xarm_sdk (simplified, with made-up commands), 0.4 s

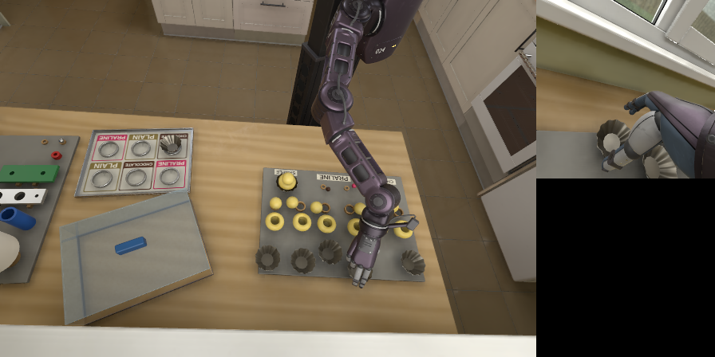R 657 -460 70, 26 10 -96, 51 -86 5, 80, tips 12 -7 104, 20 86 105, 5 86 105, -8 34 55, -18 33 50. Base. Camera 628 -788 770, -39 29 -87, 48 87 7
arm.set_servo_cartesian([657.3, -459.8, 69.8, 177.1, -15.8, 31.7])
arm.set_gripper_position(845)
arm.move_thumb(12.4, -6.8, 104.1)
arm.move_index(20.3, 85.9, 105.4)
arm.move_middle(5.2, 86.0, 105.4)
arm.move_ring(-8.1, 34.0, 55.1)
arm.move_little(-18.2, 33.4, 49.9)
base.move(0.0, 0.0, 0.0)

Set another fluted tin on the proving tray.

arm.set_servo_cartesian([657.4, -459.4, 55.0, 177.1, -15.9, 31.6])
arm.set_gripper_position(841)
arm.move_thumb(11.9, -7.5, 104.1)
arm.move_index(19.9, 85.5, 105.7)
arm.move_middle(5.1, 86.2, 105.3)
arm.move_ring(-8.2, 33.9, 54.7)
arm.move_little(-18.1, 33.4, 49.6)
base.move(-0.1, -0.1, 0.0)
